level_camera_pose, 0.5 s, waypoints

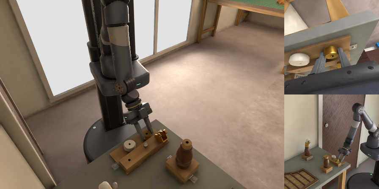R 12 621 519, 37 81 -45, 75 2 66, 36. Base. Camera 644, -1 62 78, 100 1 0
R503655380537581455575502566036 B500500500

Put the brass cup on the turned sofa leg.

R504638377534578447579507561026
